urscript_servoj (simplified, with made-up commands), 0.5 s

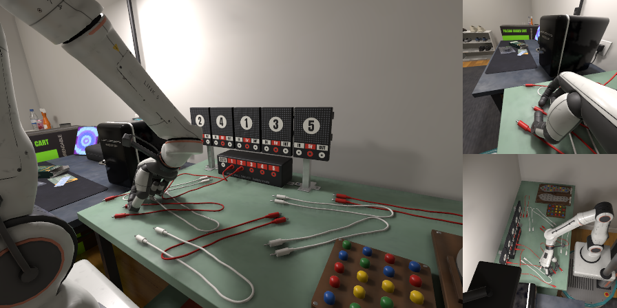R joints -5 -1 140 -101 -69 116, 337 220 784, -45 30 -84, 53 85 1, 5, tips 24 47 155, 25 83 157, 9 64 90, -14 61 79, -31 59 72. Torso joints 328. Base. Camera 47 -379 1097, 77 58 -28, 59 -81 -6
servoj([-0.0805, -0.0245, 2.4397, -1.7574, -1.2094, 2.0163])
rq_move(246)
set_thumb([0.024, 0.047, 0.155])
set_index([0.025, 0.083, 0.157])
set_middle([0.009, 0.064, 0.090])
set_ring([-0.014, 0.061, 0.079])
set_little([-0.031, 0.059, 0.072])
set_torso([0.328])
set_base([0.000, 0.000, 0.0000])

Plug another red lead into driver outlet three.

servoj([-0.0756, 0.0054, 2.4382, -1.7508, -1.2124, 2.0103])
rq_move(247)
set_thumb([0.025, 0.047, 0.155])
set_index([0.026, 0.082, 0.157])
set_ring([-0.013, 0.061, 0.079])
set_little([-0.032, 0.059, 0.072])
set_base([0.000, 0.000, -0.0002])
